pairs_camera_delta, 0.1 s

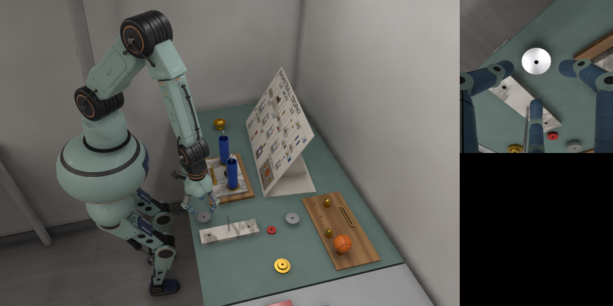R -97 181 1205, 5 75 67, 82 -41 41, 60, tips 0 -38 147, 33 19 147, -33 19 147. Base. Camera 1010, -4 -75 -66

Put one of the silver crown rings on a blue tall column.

position x=-1 y=+3 z=+1 rotation rx=-0.2 ry=+0.0 rz=+0.1 grip=+1 thumb thumb_x=+0 thumb_y=+0 thumb_z=+0 index index_x=+0 index_y=+0 index_z=+0 middle middle_x=+0 middle_y=+0 middle_z=+0 | base forward=+0 left=+0 turn_left=+0.0
